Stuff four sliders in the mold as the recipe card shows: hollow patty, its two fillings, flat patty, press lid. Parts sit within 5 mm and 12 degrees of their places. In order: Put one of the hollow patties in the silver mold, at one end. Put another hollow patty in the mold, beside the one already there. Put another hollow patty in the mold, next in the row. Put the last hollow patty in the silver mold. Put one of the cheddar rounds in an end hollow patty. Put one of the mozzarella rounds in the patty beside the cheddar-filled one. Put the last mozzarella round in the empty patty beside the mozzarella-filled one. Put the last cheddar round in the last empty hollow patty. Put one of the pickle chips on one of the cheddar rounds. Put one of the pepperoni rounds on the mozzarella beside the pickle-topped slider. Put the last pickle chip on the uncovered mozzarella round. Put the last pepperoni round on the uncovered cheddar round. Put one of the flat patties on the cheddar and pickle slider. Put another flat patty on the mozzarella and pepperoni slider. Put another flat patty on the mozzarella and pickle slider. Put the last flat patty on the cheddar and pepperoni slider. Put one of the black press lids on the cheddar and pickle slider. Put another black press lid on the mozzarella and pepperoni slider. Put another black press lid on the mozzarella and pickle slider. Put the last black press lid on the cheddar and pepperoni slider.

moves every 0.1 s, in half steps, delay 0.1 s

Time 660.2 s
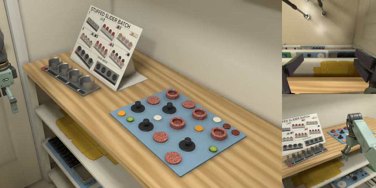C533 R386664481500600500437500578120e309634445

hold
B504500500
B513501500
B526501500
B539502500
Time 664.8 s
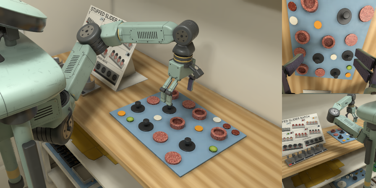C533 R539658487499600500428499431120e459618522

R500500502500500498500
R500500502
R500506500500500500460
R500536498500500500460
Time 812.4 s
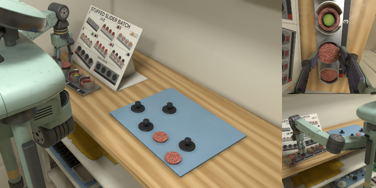C533 R414675584500600500430500429054e371635507

R500504500500500500518
R500502500
hold
hold
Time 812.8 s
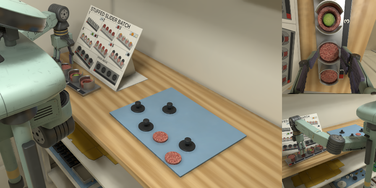C533 R414676584500600500430500429065e371635507

hold
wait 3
R504484496
R512470486
R537470459
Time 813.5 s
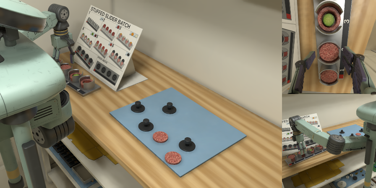C533 R414675583500600500430500429072e371635507

R563482433
R577492419
R581498415
R579502415
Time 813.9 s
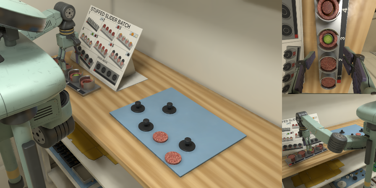C533 R425670572500600501430500429072e370632504

R581502415
R581502415
R579502415e514478502
R579502415
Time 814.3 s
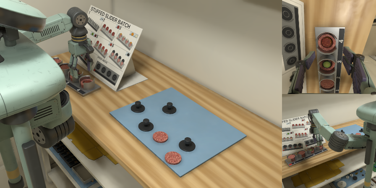C533 R441671554500600501430500429072e370629503

R583502413
R581502417e528494528
R581500417e537506539
R581502415e543498539
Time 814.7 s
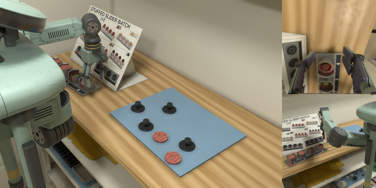C533 R457671537499600501430500429072e374625505

R579502415e553498543
R581500415e563500549
R581502417e571498547
R583502415e583502553
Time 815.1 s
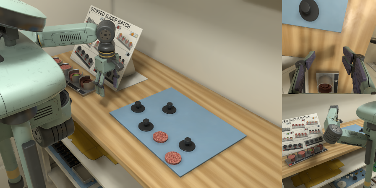C533 R473671520499600501430500429072e385625514

R581502413e591494547
R581502413e601496544
R581502415e609494536
R581502415e619506536
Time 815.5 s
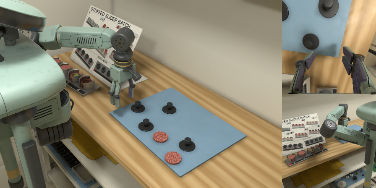C533 R489671502499600501430500429072e403623523

R581502417e622502526
R581502415e628508520
R581502415e630506508
R579508417e624502496
